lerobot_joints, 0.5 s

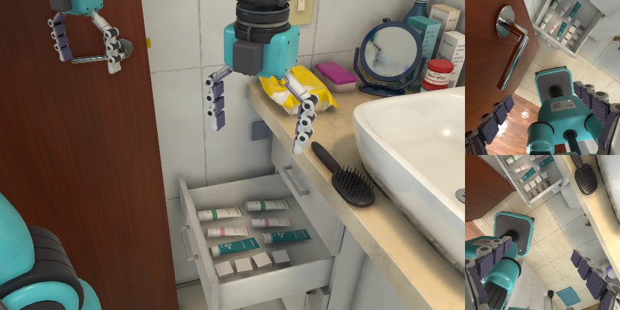R joints 26 -14 92 0 90 -26, 338 -326 1035, 0 0 -100, 0 -100 0, 116. L joints -14 -4 94 0 90 14, 422 81 1034, 0 0 -100, 0 -100 0, 116. Torso joints 13. Camera -113 -530 1349, 72 39 -57, 48 -88 0
{"right_j1.pos": 25.7, "right_j2.pos": -14.1, "right_j3.pos": 91.9, "right_j4.pos": 0.0, "right_j5.pos": 90.0, "right_j6.pos": -25.7, "right_grip.pos": 100, "left_j1.pos": -13.9, "left_j2.pos": -3.7, "left_j3.pos": 93.8, "left_j4.pos": 0.0, "left_j5.pos": 90.0, "left_j6.pos": 13.9, "left_grip.pos": 100, "t1.pos": 12.9}

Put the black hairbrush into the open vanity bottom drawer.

{"right_j1.pos": 22.8, "right_j2.pos": -5.5, "right_j3.pos": 96.2, "right_j4.pos": 0.0, "right_j5.pos": 90.1, "right_j6.pos": -32.6, "right_grip.pos": 66, "left_j1.pos": -13.9, "left_j2.pos": -3.6, "left_j3.pos": 93.9, "left_j4.pos": 0.0, "left_j5.pos": 90.0, "left_j6.pos": 13.9, "left_grip.pos": 100, "t1.pos": 12.9}
